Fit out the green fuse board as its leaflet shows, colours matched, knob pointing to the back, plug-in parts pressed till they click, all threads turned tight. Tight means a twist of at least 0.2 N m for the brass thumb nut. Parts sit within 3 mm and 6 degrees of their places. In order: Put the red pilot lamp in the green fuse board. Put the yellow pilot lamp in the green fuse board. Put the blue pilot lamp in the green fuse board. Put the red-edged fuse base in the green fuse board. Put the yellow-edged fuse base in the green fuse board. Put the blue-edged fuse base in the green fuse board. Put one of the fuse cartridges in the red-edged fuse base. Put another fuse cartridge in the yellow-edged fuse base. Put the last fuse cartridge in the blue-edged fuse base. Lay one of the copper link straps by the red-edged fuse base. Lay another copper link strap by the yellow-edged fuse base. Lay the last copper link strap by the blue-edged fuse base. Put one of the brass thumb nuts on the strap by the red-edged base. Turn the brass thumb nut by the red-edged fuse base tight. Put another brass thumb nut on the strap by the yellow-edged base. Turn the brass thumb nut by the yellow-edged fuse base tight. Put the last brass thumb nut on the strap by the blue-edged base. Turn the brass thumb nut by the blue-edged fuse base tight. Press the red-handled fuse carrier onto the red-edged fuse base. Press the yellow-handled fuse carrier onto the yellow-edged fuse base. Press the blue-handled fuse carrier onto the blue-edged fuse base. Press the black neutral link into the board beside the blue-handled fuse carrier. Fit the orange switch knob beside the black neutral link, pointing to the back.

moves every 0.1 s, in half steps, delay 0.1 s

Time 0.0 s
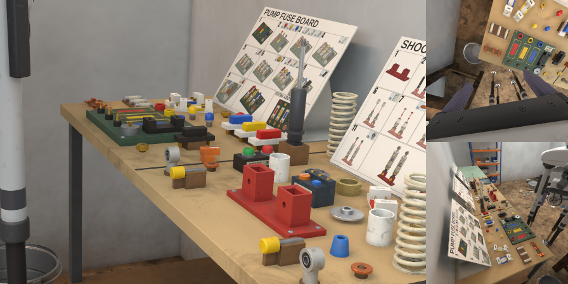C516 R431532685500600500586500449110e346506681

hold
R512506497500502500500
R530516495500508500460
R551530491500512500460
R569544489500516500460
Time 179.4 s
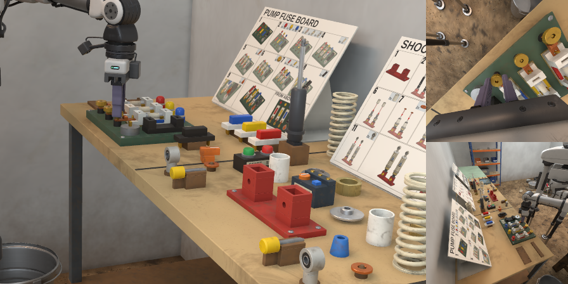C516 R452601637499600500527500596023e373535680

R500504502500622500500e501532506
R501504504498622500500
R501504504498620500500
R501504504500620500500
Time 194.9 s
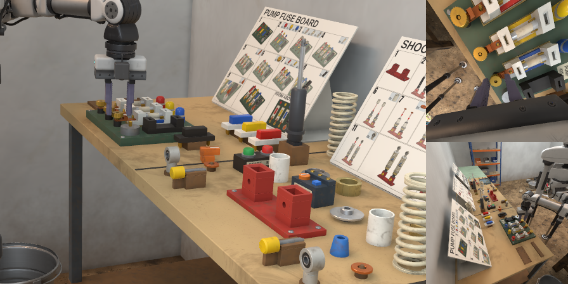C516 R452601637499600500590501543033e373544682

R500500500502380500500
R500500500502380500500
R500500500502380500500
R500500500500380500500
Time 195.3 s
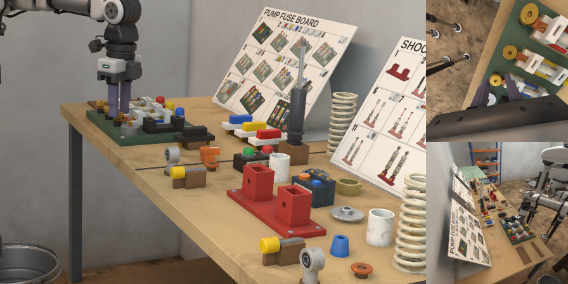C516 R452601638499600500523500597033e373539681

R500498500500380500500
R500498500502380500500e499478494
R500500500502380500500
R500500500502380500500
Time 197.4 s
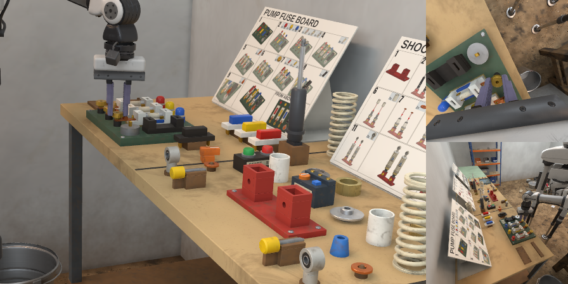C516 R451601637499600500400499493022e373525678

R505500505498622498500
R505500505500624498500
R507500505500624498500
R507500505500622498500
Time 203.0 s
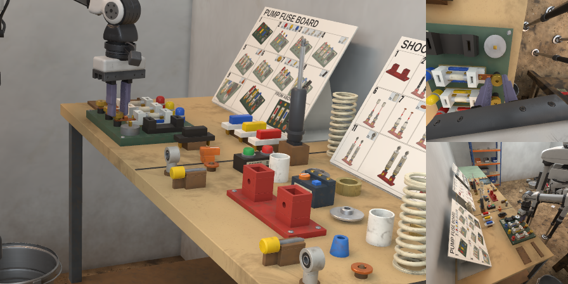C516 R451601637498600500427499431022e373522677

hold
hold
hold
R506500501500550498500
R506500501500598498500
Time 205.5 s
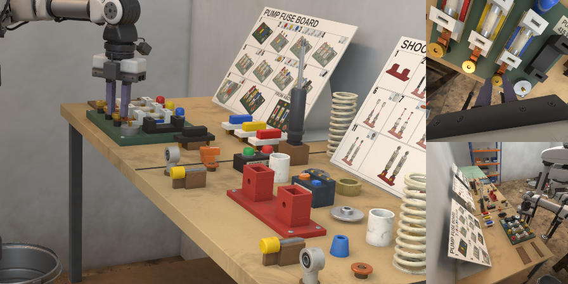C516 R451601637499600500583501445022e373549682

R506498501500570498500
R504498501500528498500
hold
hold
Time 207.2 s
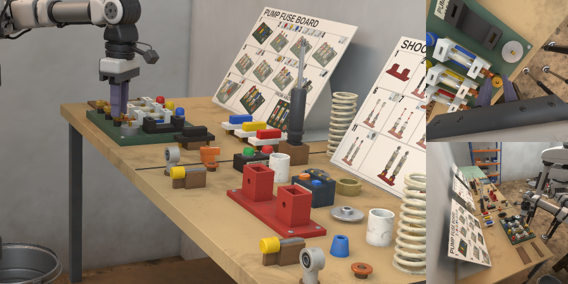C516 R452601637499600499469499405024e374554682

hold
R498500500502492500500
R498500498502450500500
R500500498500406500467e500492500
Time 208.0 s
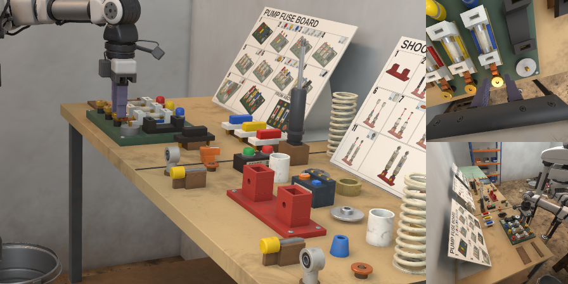C516 R452601638499600500552501414028e374551682

hold
hold
hold
hold
R500500498500550500500
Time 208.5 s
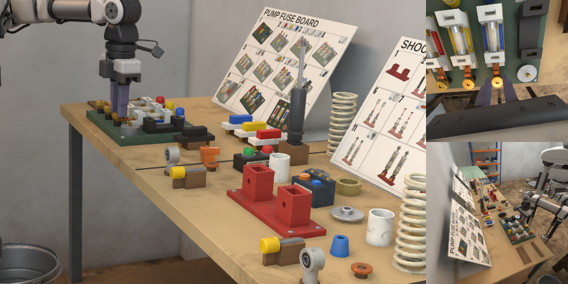C516 R452601638499600500556501417024e374550682

R500500498498600500500e502520502
R502500500498620498500
R500500500498614498500
R498500500500574500500
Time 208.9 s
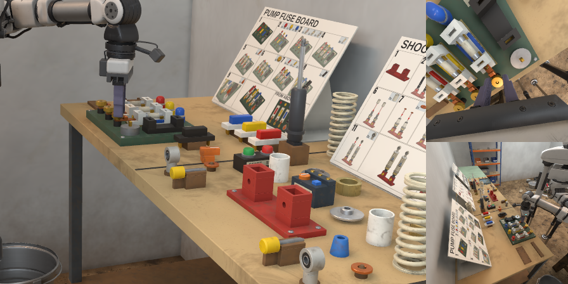C516 R452601637500600500481500402025e374554682

hold
hold
hold
R501500504500500500511
hold
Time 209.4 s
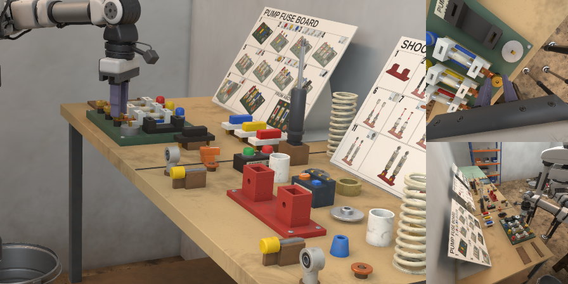C516 R452601637499600500469499405023e374555682

hold
hold
hold
R500500500
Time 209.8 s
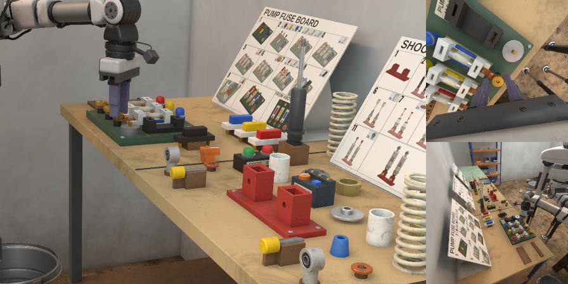C516 R452601638499600500469499405034e374555682

R504490499
R510472498500496500500
R531466493500490500497
R564474486500482500500
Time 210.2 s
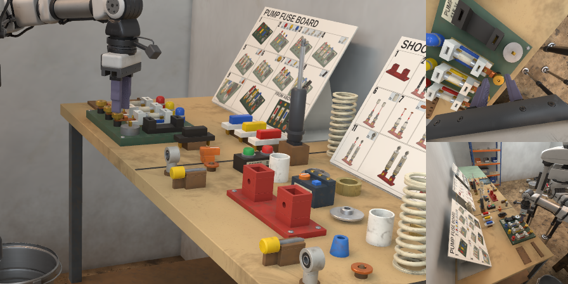C516 R454597637499600500471500404034e375553683

R598484480500474500500
R618492476502468500500
R627494474502464498500
R631496473500464498500e625494470
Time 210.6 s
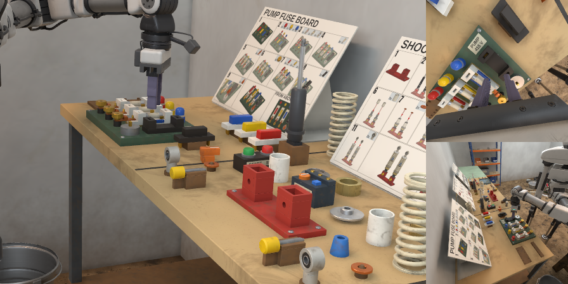C516 R479594632499600500495500400031e403546681

R631498473500464498500
R631502473502464498500
R631502473502462498500
R631504473500464498500
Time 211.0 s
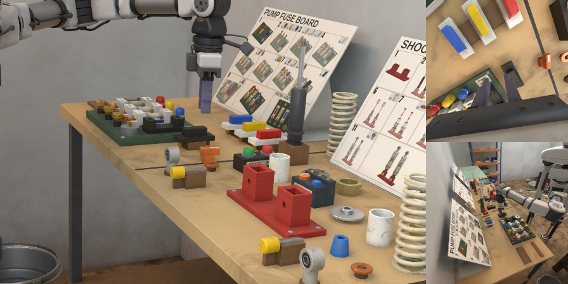C516 R504593627499600500518500402031e423545674

R624506477502466498500
R608508480502470498500
R588508483501478496500
R565512488502486498500
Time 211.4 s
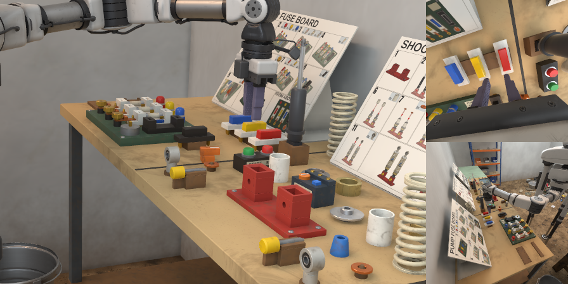C516 R531595621500600500542500409031e447544657

R541514493500492498500
R518512498
R504508501
hold
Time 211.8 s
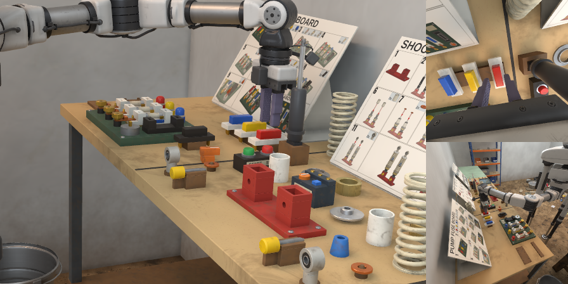C516 R536597620501600500545499411031e451545653

hold
hold
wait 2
R500512498
R499524494502502500500
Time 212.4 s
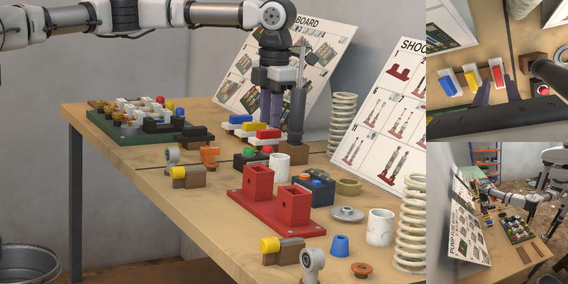C516 R536597621501600500545499411031e451545653

R499532496
R500530498500502500469
R500522500
R500510502
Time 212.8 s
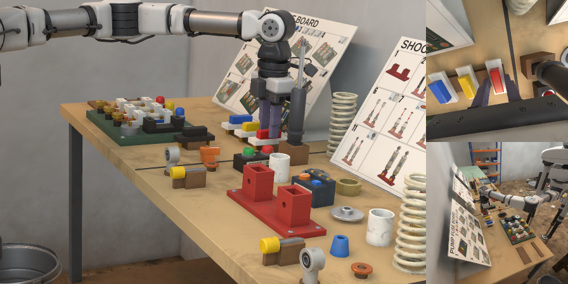C516 R536604620501600500544500410031e451549654

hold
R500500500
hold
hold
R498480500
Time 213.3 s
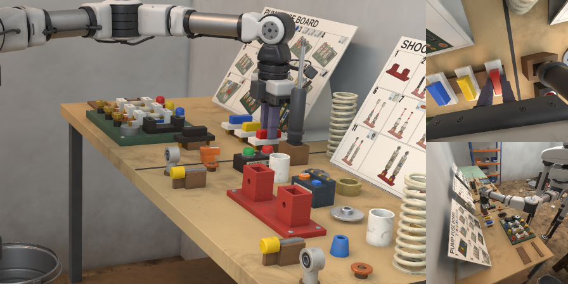C516 R536604620501600500544500410017e451549654

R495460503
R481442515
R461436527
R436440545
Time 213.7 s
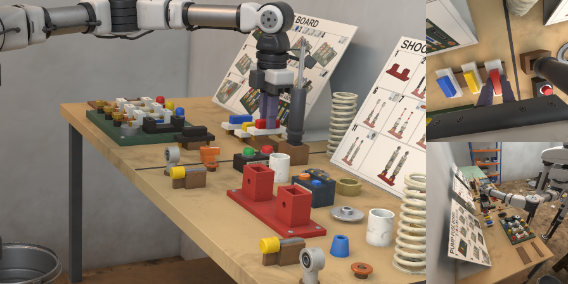C516 R533595622501600500544500410017e447543657

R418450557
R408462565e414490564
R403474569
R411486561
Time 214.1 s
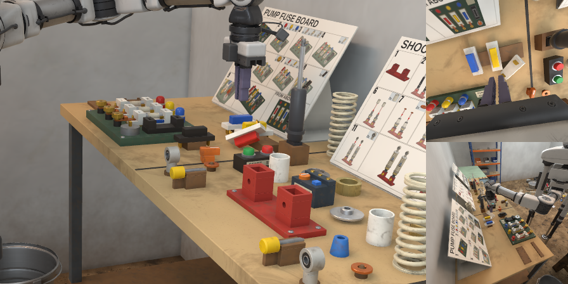C516 R518586633502600501544500410000e434540667

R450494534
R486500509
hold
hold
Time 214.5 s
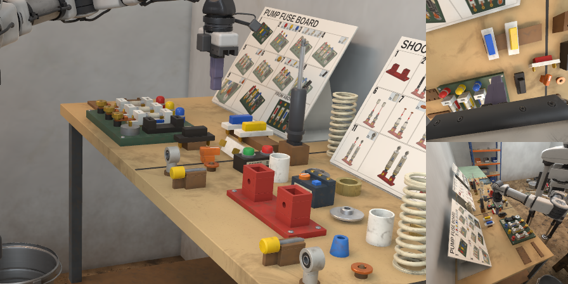C516 R506584641501600500544500410000e422540674

hold
R505498485500502500540
R511498465500502500540
R517504445500504500540
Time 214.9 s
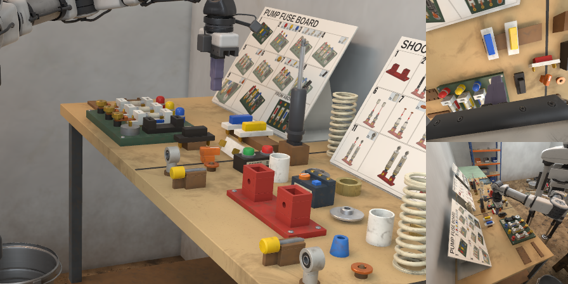C516 R507584638501600500543500410000e424540673

R520514434500504500540
R524524423500506500540
R525528417500506500540
R525530417500506500540
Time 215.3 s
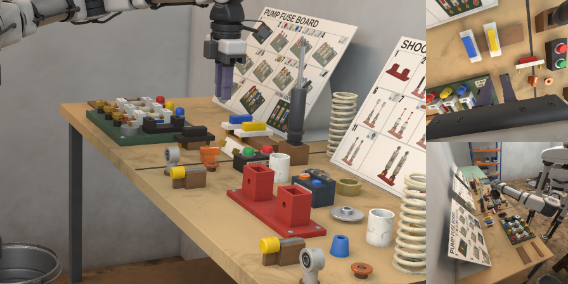C516 R511586626501600500541500409028e431540669

R525532419500506500540
R523534427500506500540
R518532441
R511534467
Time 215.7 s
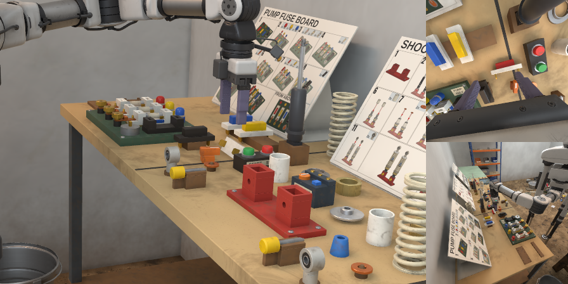C516 R516594607501600501536500407092e444543660

R504536489
R500528500
R498514502
R500506500
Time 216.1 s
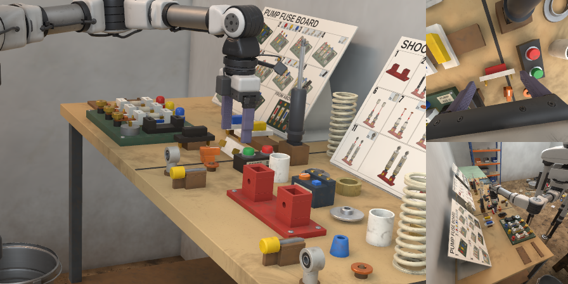C516 R517600604501600501536500407096e445546659

R500502500
hold
hold
hold
R500508500
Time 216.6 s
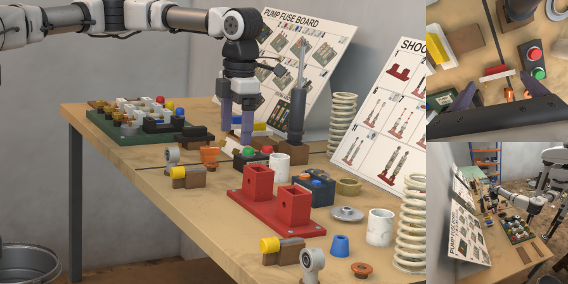C516 R517601604501600500536500407096e445546660

R500516498
R500526498
R500530500
R500536500
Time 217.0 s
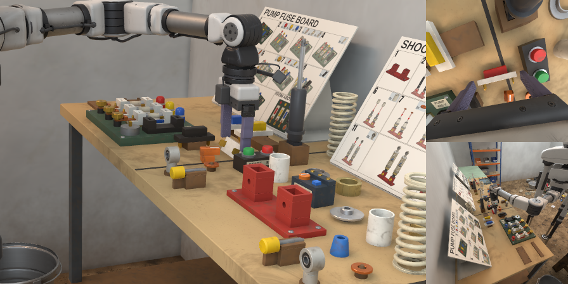C516 R517606604501600500536500407096e445549660

R500536500
R500524500
R500510500
hold
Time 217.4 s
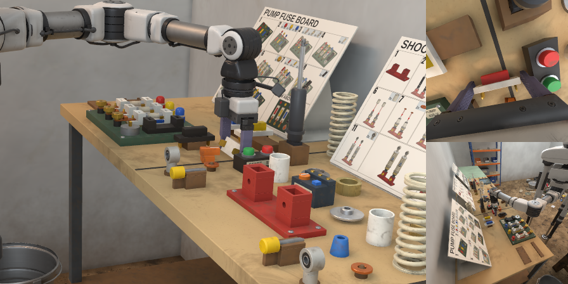C516 R517611604501600500536500407096e445551660

R500502500
R500500500500500500460
R500500500500500500460
R500500500500500500460
R500500500500500500460
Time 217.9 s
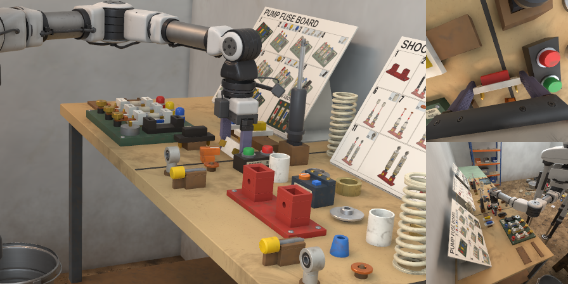C516 R517612604501600500536500407084e445551660

R500500500500500500490
R500500500500500500490
R500500500500500500490
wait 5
R500496500
R500492500
R500486500
R500480500
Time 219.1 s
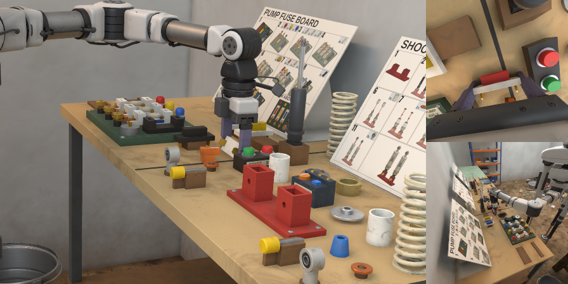C516 R517611604501600500536500407084e445551660

R500474500
R500468500
R500460500
R498454502
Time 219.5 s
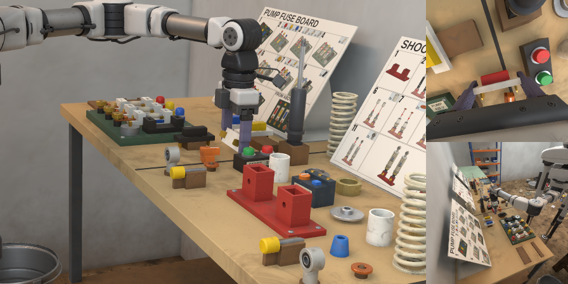C516 R517606604501600500536500407084e445548660

R497448507500496500500
R498450517500486500500
R497464550500460500500e476490520
R492478586500432500500e458496534
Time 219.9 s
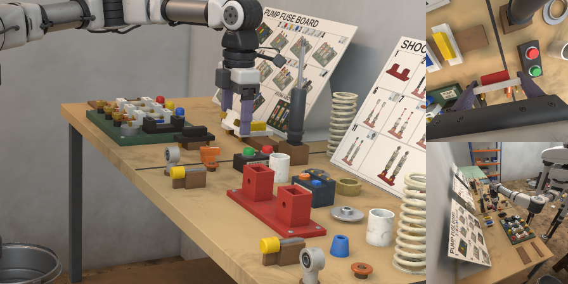C516 R517595606501600501541500409084e444543660

R489490609498414500500
R487494618500406500500
R488500621500404500500
R488506621500406500500
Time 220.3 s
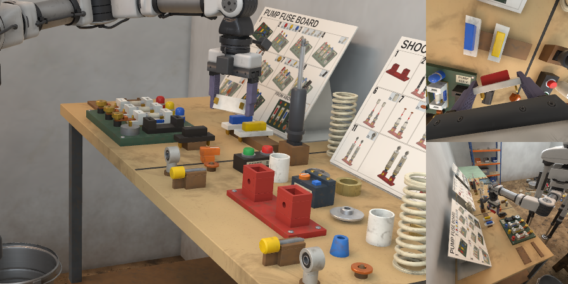C516 R514592631501600500589500455084e430542670

R489518617500408500500
R489528609502414500500
R491540588502432500500
R492550565500452500500
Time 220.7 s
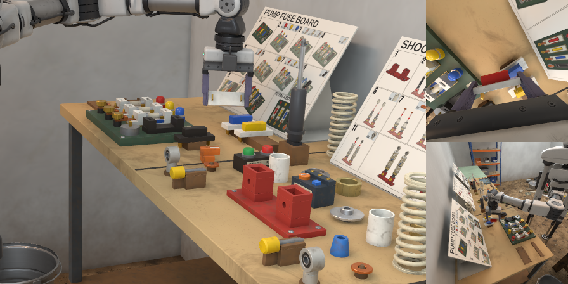C516 R512596652501600500599499513084e424543673

R496550538500474500500
R498542519
R501528506502498500500
R500514502
